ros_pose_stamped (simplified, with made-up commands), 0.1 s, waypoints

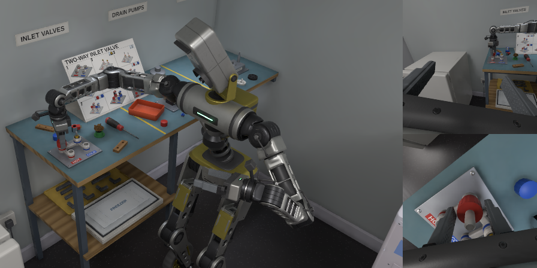R 401 -509 55, -1 0 -100, -38 -92 0, 48. L 388 229 304, 28 -96 -7, -91 -25 -34, 110. Base. Camera 1215 811 1154, -66 -49 -57, -64 76 8
right_pose: {position: {x: 0.4012, y: -0.5088, z: 0.0550}, orientation: {x: -0.981, y: 0.194, z: 0.003, w: 0.000}}
right_gripper: {position: 0.0485}
left_pose: {position: {x: 0.3877, y: 0.2285, z: 0.3035}, orientation: {x: 0.503, y: -0.531, z: 0.608, w: 0.308}}
left_gripper: {position: 0.1100}
base: {forward: 0.0000, left: 0.0000, turn_left: 0.000}

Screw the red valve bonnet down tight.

right_pose: {position: {x: 0.4009, y: -0.5087, z: 0.0552}, orientation: {x: -0.961, y: -0.275, z: 0.002, w: 0.002}}
left_pose: {position: {x: 0.3877, y: 0.2291, z: 0.3037}, orientation: {x: 0.503, y: -0.531, z: 0.608, w: 0.308}}
base: {forward: -0.0001, left: 0.0000, turn_left: 0.000}
